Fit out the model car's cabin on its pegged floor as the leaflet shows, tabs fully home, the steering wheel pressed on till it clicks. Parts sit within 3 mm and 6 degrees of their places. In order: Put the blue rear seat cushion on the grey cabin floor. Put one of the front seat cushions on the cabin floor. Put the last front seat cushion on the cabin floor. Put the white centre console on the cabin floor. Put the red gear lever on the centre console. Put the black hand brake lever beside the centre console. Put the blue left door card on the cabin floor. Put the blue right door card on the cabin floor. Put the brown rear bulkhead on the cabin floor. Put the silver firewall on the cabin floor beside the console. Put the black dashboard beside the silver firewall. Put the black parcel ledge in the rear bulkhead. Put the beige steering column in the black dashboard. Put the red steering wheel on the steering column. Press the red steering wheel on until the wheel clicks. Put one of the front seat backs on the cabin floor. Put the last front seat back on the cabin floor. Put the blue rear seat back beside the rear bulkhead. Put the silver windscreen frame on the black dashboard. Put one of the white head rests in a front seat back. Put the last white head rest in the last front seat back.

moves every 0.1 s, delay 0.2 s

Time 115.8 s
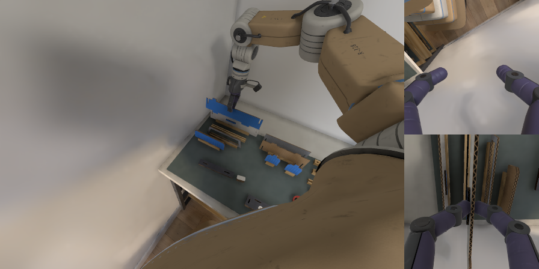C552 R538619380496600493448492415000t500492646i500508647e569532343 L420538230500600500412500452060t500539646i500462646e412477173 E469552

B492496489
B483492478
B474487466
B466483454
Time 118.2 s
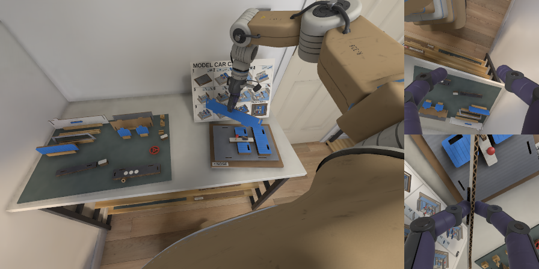C552 R538619380496600493448492415000t500492646i500508647e569532343 L419538230500600500412500452060t500539646i500462646e412477173 E469552

hold
hold
R504500490500497500500
R508501480501492500500e521494497
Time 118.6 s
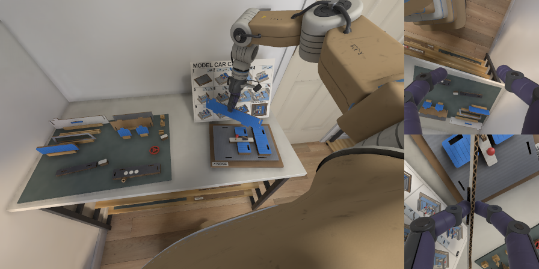C552 R538619380496600493448492415000t500492646i500508647e569532343 L419538230500600500412500452060t500539646i500462646e412477173 E469552

R513503467501487500500e531493494
R518505456501483500500 Le500499502
R520507450500480500500
R520507449500479499500
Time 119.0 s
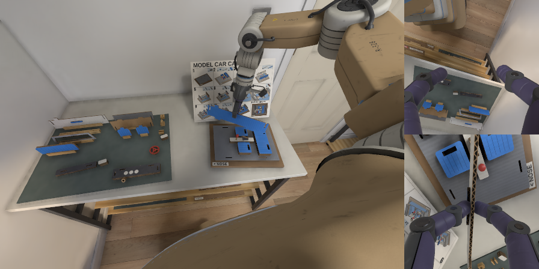C552 R542620370497600494461493408000t500492646i500508647e578530341 L420537230500600500412500452060t500539646i500462646e413477173 E469552

R520509450500480499500
R518510455500482500500
R513517467499487500500
R507523480499492499500
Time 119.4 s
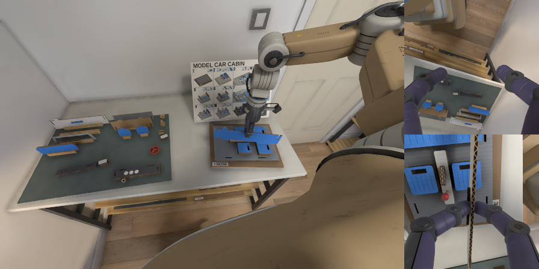C552 R550624349500600495490495401000t500492646i500508647e594532336 L419538230500600500412500452060t500539646i500462646e412477173 E469552

R503525490
R501523496
R500518499
R500512499
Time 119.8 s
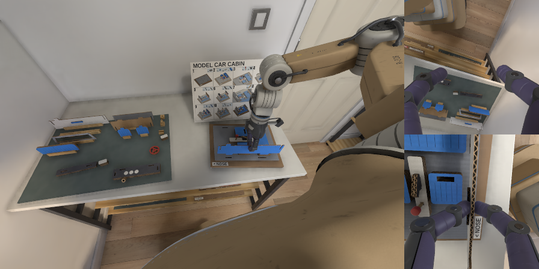C552 R553635342501600494500494400000t500492646i500508647e597537335 L419538230500600500412500452060t500539646i500462646e412477173 E469552

hold
R500500499
hold
hold
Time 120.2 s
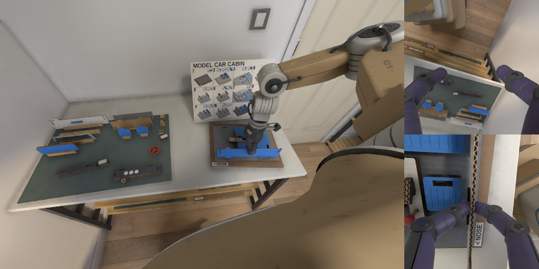C552 R553639342501600494500494400000t500492646i500508647e595540336 L419538230500600500412500452060t500539646i500462646e412477173 E469552

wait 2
R501499498
R501501498
R500503499
R500503499
R500503499
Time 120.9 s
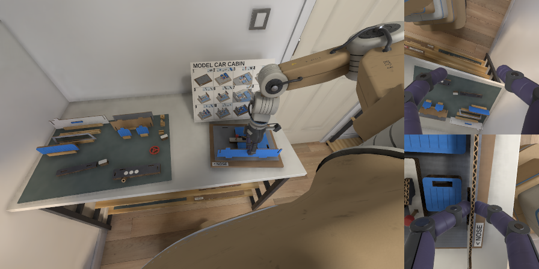C552 R553640341501600494499494400000t500492646i500508647e595540336 L419538230500600500412500452060t500539646i500462646e412477173 E469552

R500503499501500501500
R500503499
R500503498
R500502499
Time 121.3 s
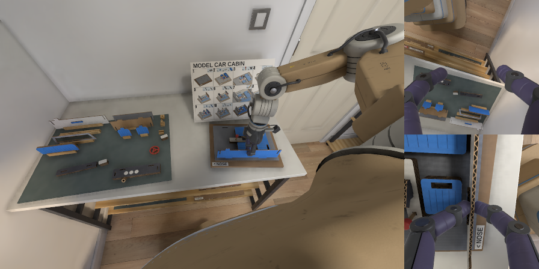C552 R553642342501600495500495400000t500492646i500508647e595541336 L419538230500600500412500452060t500539646i500462646e412477173 E469552

hold
hold
R500499499
hold
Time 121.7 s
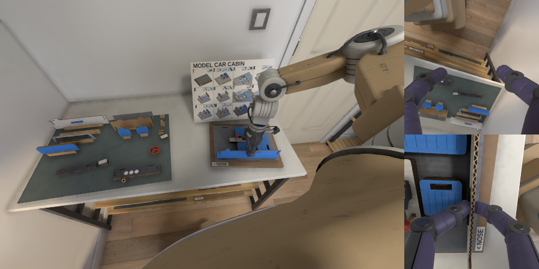C552 R553643342500600495500495400000t500492646i500508647e595542336 L419538230500600500412500452060t500539646i500462646e412477173 E469552

R500499499
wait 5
Ri500491496
Rt500503499i500496499
Rt500499500i500501500
Rt500497500i500502500
Rt500496500i500504500
Rt500492500i500508500
Ri500507500
R500498499i500504500
